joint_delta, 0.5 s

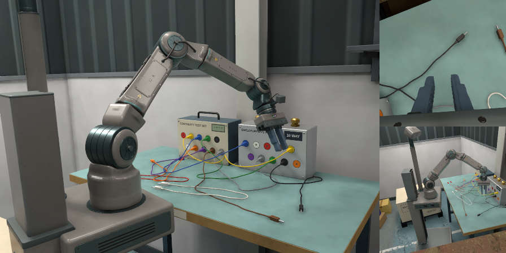R joints -19 42 -39 89 -6 54 89, 606 -171 167, -6 -49 -87, -99 12 0, 24. Torso joints 572. Base. Camera -335 -818 450, 63 76 -18, 77 -64 -4

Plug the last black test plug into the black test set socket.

R603605462366603670663500 B500500500
